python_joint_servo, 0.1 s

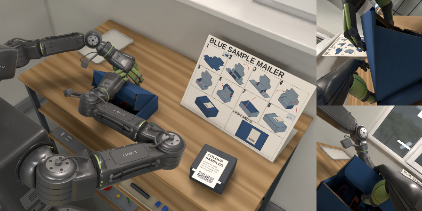R joints 74 28 -87 126 6 -85 83, 499 -4 118, 52 15 -84, 81 21 54, 55, tips 14 15 124, 21 86 125, 4 85 125, -12 83 122, -28 84 109. L joints 74 28 -73 73 100 -52 -59, 614 27 61, 30 -13 -94, -3 99 -15, 80, tips 15 1 125, 24 -95 125, 6 -94 125, -10 -41 66, -22 -39 59. Torso joints 332. Base. Camera -131 -680 999, 54 41 -73, 60 -80 0
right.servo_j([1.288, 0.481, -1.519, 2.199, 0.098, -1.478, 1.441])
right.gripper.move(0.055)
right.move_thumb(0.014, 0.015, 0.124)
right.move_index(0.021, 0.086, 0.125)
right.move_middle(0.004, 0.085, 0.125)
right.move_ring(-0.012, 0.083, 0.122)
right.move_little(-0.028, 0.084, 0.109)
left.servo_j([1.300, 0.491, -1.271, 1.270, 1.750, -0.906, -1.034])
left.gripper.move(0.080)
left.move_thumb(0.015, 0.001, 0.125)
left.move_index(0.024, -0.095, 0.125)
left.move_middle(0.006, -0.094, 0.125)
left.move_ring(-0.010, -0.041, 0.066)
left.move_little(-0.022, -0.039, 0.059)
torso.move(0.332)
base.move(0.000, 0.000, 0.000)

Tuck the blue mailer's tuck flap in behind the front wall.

right.servo_j([1.276, 0.479, -1.533, 2.182, 0.057, -1.468, 1.455])
right.gripper.move(0.017)
right.move_thumb(0.017, 0.040, 0.119)
right.move_index(0.020, 0.062, 0.122)
right.move_middle(0.004, 0.076, 0.124)
right.move_ring(-0.012, 0.079, 0.122)
right.move_little(-0.028, 0.080, 0.109)
left.servo_j([1.301, 0.490, -1.271, 1.269, 1.750, -0.906, -1.034])
left.move_little(-0.021, -0.039, 0.059)
